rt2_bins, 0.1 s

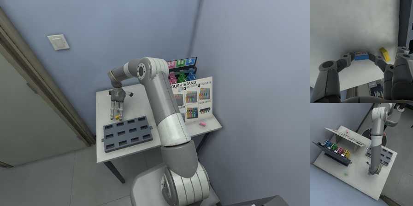R 704 114 30, -7 11 -99, -88 47 11, 36, tips 0 -31 176, 30 107 171, 0 29 178, -30 110 169. Base. Head -23 49. Camera 12 126 819, 60 -26 -75, -39 -92 0

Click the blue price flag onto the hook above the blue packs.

0 127 126 137 128 128 126 219 128 128 128 128 128 128 128 128 128 128 127 129 128 128 128 128 128
